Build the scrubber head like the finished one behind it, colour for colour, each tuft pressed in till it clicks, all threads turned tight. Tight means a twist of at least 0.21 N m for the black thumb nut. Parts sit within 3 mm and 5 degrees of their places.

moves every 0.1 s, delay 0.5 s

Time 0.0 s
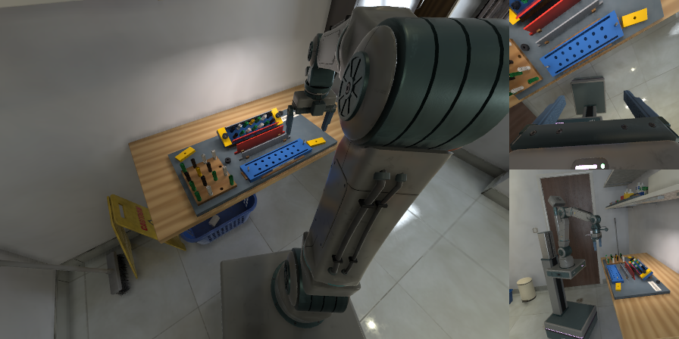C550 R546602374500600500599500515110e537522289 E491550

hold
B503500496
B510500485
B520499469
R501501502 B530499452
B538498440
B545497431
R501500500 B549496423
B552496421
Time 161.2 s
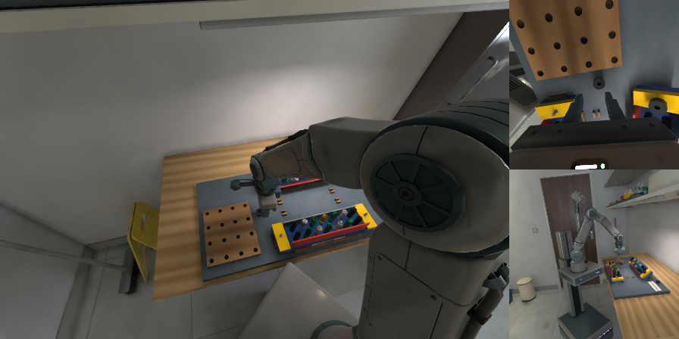C550 R509652330500600499473500596040e541531275 E540550

R499506500
R498514500
R499521500
R499523500
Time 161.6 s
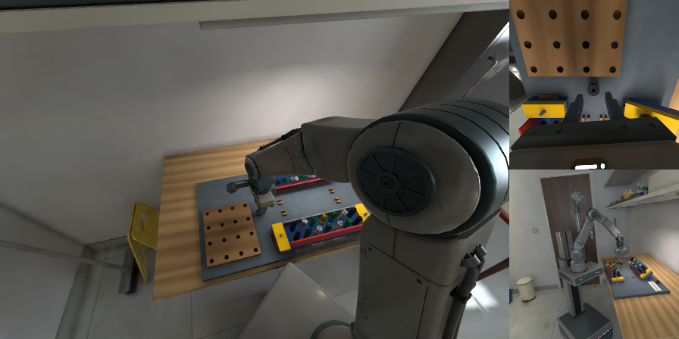C550 R508652331500600500468500595040e541532276 E540550

R500520499
R500515500
R500507500
hold
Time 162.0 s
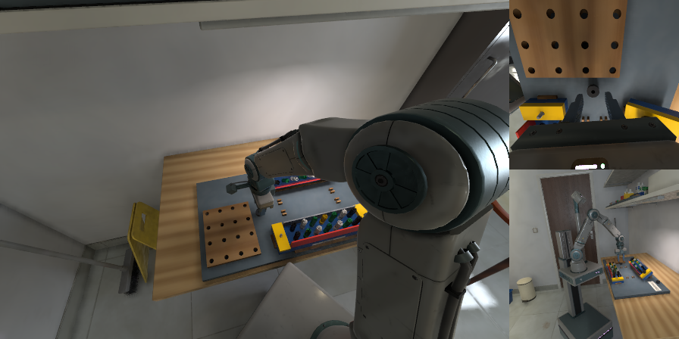C550 R508657331500600500468500595040e539534279 E540550

hold
hold
R501500499
R502500498500500500460
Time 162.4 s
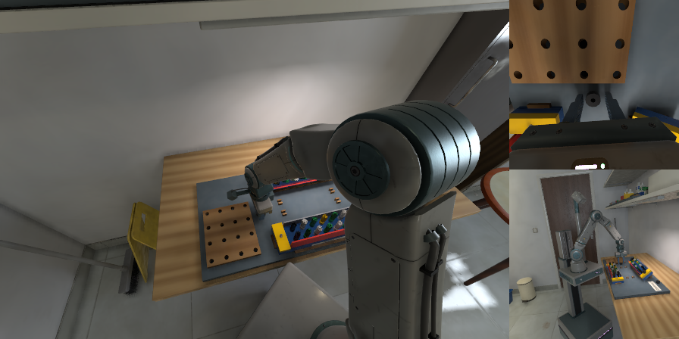C550 R508663331500600500468500595040e538537283 E540550

hold
hold
hold
R500499500
R500496500
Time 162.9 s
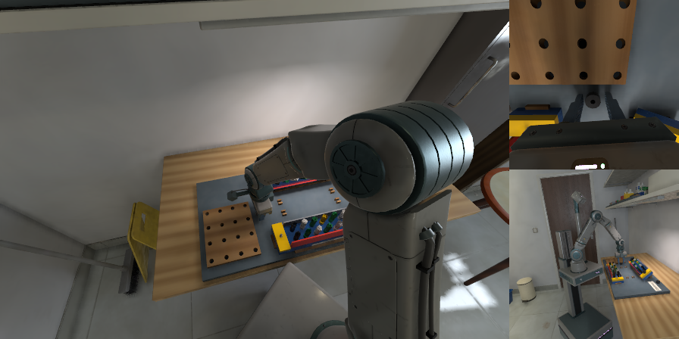C550 R508663331500600500468500595039e538536283 E540550

R500492499500498500500
R502485496499491500500
R505479493499481500500e510489484
R510475487500473500500
R513476481500467500500
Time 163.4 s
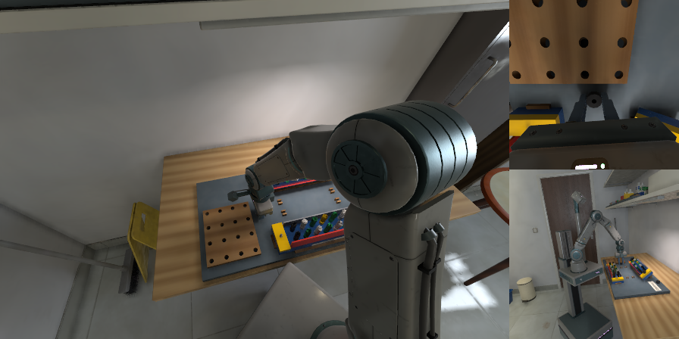C550 R508663331500600500468500595027e538536283 E540550

R517479477500464500500
R518482476499461500500
R519483474499460500500
R518484474499460500500
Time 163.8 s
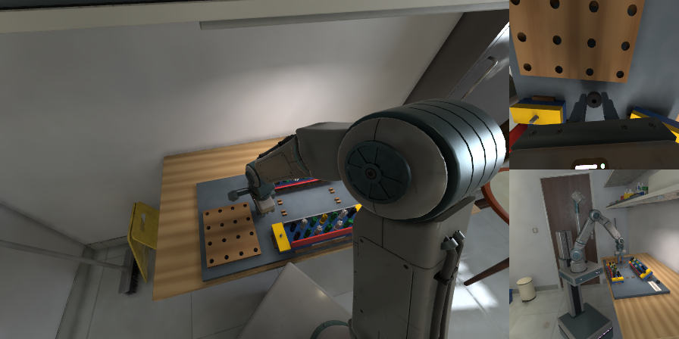C550 R510655328500600500448500585027e542532277 E540550

R518486475500462500500
R516489478500464500500
R513491482500468500500
R510492486499474500500
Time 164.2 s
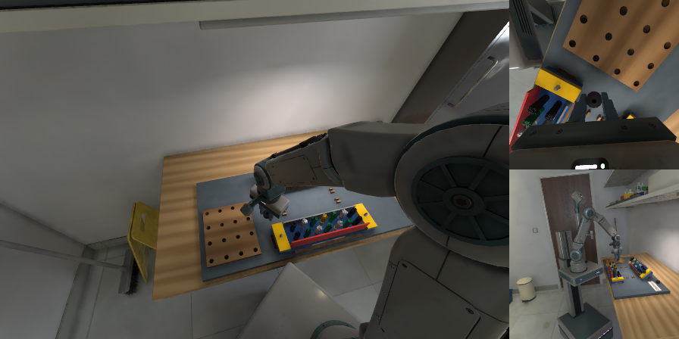C550 R516648320500600500415500553027e549526265 E540550

R506494491499485500500
R504497495
R502500497500499500500
R501502499
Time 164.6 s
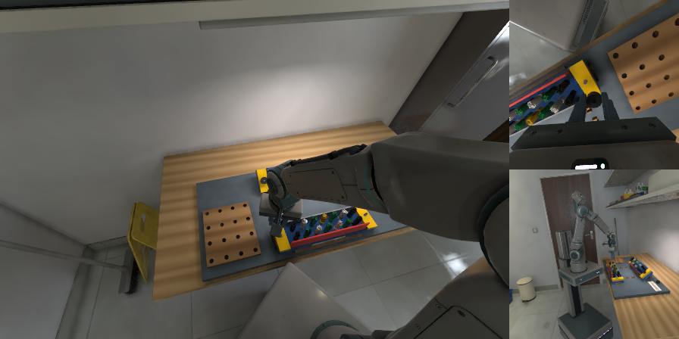C550 R523643310500600501400500500027e552522253 E540550

R500503500
hold
hold
hold
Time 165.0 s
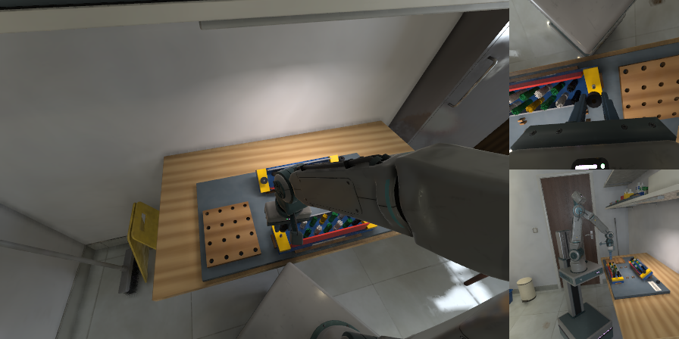C550 R525641307500600500401500486027e552522249 E540550

R499509499
R499519499
R499521499
R500517500
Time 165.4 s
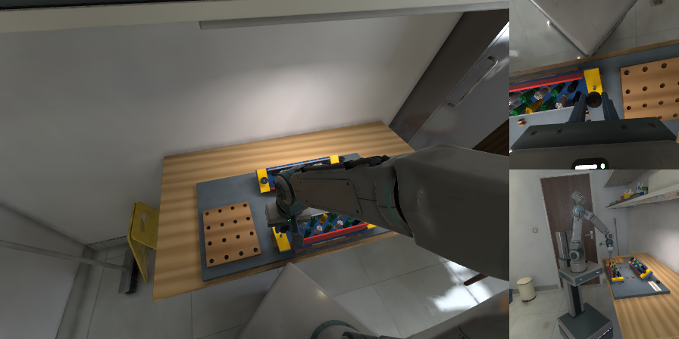C550 R525642307500600500401500486027e552522250 E540550

R500512500
R501511500
R500509500
R500507500500504500500
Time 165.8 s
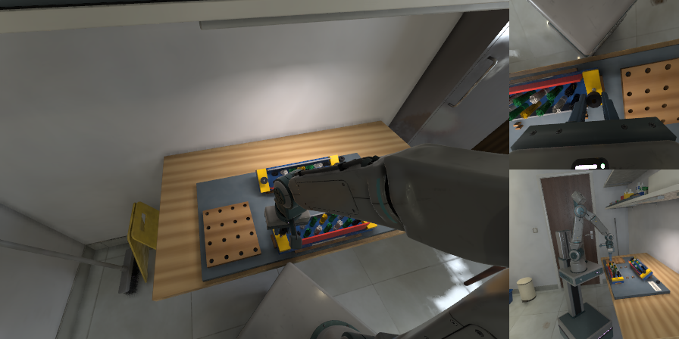C550 R524648307500600500401500486027e553523255 E540550

R500504500500523500500
R500503500500544500500
R500502500500557500500
R500502500500560500500
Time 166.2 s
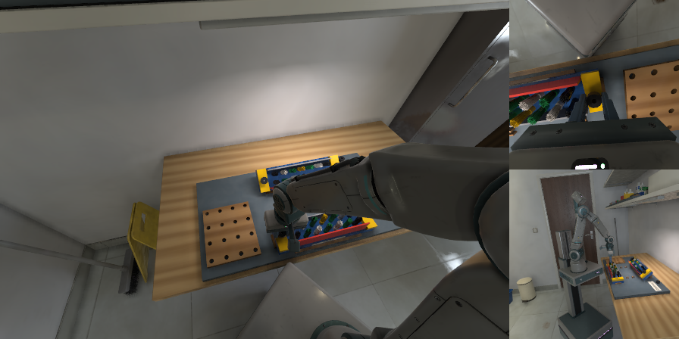C550 R525652307500600500401500486027e553524260 E540550

R500502500500560500500
R500502500500561500500
R499502500500561500500e490500498
R499502500500561500500
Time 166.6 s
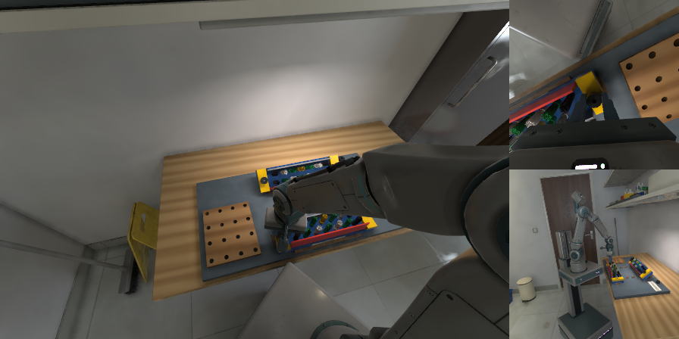C550 R525653307500600500410500544027e551524260 E540550

R499502500500560500500
R499502500500560500500
R499502500500561500500
R499502500500561500500
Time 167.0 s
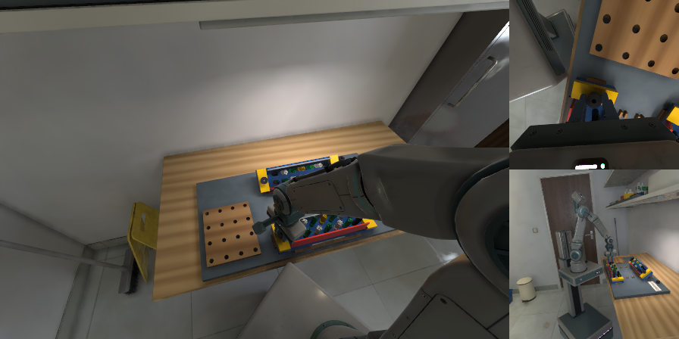C550 R525653307500600500462500592027e549524259 E540550

R499502501500561500500
R499502501500560500500
R499502501500560500500
R499502501500561500500
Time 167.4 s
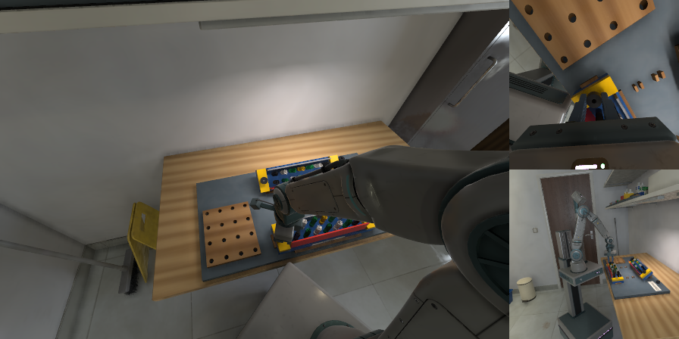C550 R525653307500600500542500591027e546524258 E540550

R499502501500561500500
R499502501500561500500
R499502501500560500500e490501499
R499502501500560500500
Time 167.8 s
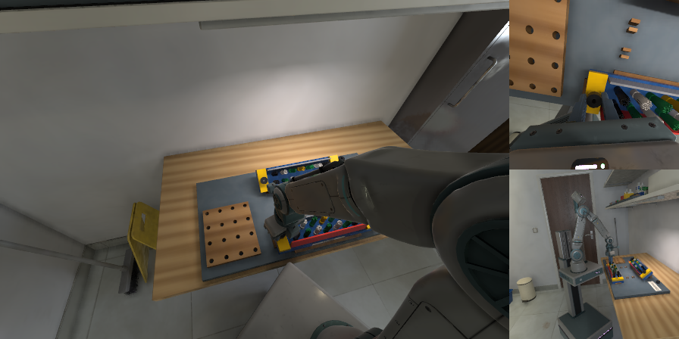C550 R525653307500600500598500521027e544524257 E540550

R499502501500560500500
R499502500500561500500
R500502500499561500500
R500502500499561500500
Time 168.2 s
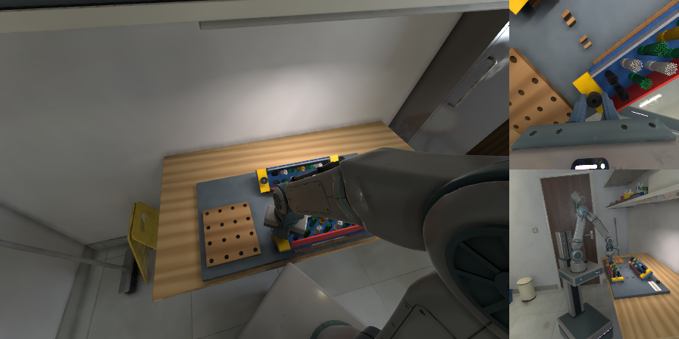C550 R525653307500600500587500451027e542524256 E540550

R500502500500561500500
R499502500500560500500
R499502500500560500500
R499502500500557500500e488502498
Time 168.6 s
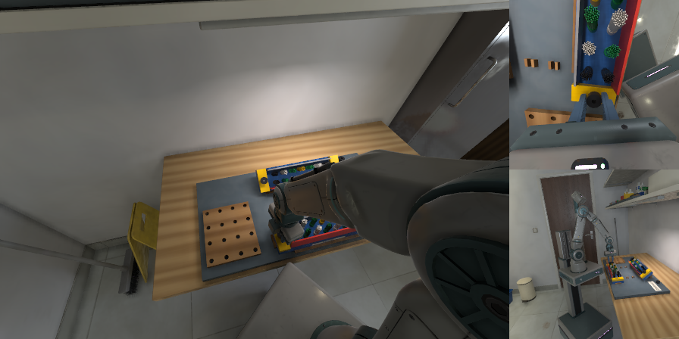C550 R525653307500600500513500401027e540524255 E540550

R499502500500538500500
hold
hold
R499502500500501500500
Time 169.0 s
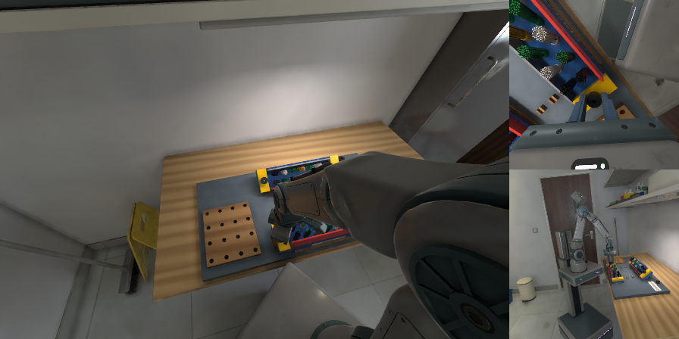C550 R525653307500600500436500423027e537524255 E540550

hold
hold
hold
R499501500500500501510
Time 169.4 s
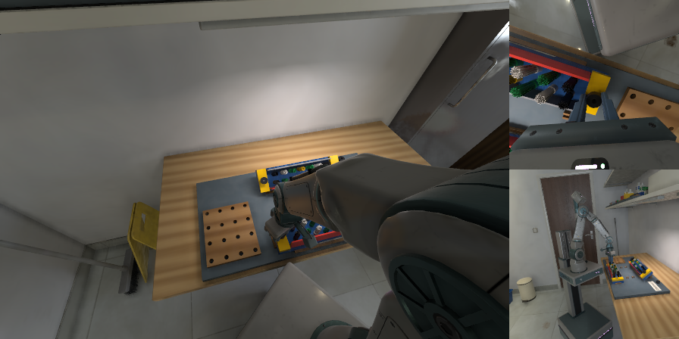C550 R525653307500600500420501440027e535525254 E540550

R499500500500496500508
R499500500500477500500
R500499500500456500500
R501499500500444500500
R501500500500441500500
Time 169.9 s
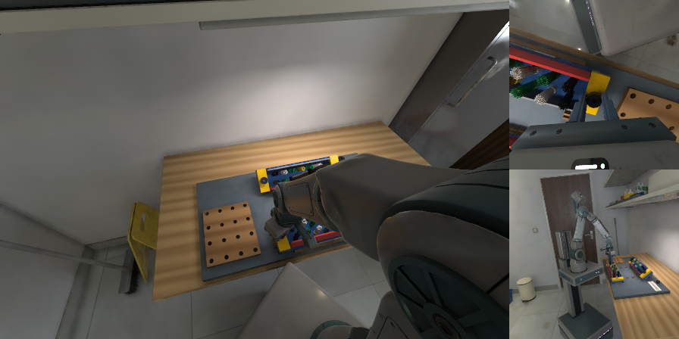C550 R525653307500600500420500440036e535525254 E540550

R500500500500441500500
R500500500500441500500
R500500500500441500500
R500500500499441500500
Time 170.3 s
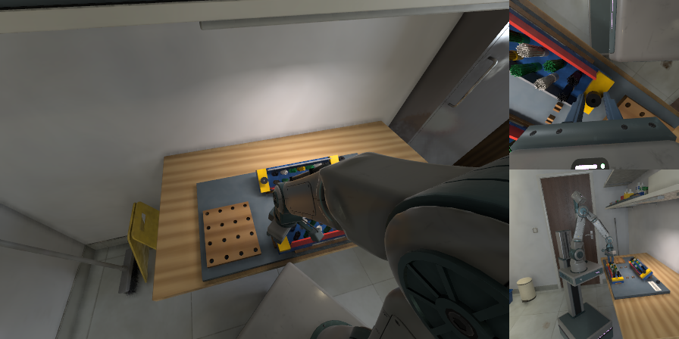C550 R525653307500600500467500406035e537524254 E540550

R500500500499441500500
R500500500500441500500
R500500500500441500500
R501500500500441500500
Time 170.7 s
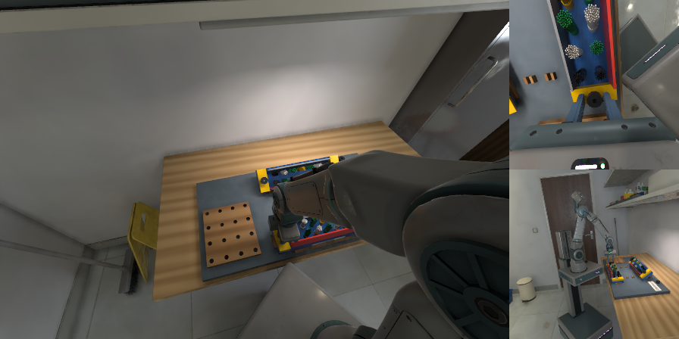C550 R525653307500600500537500407035e540524256 E540550

R500500500500441500500
R500500500500441500500
R500500500500441500500
R501500500500441500500
